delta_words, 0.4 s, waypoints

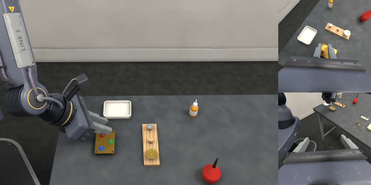R -426 507 145, 53 55 64, 79 -4 -61, 110. L -77 606 451, 62 74 27, 41 -1 -91, 21. Camera 667, 1 73 69, 100 -2 0

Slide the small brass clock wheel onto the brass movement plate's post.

R right 0 tipaway 0 L left 12 down 16 near 1 tipaway 1 cw 1 tipright 1 close 3
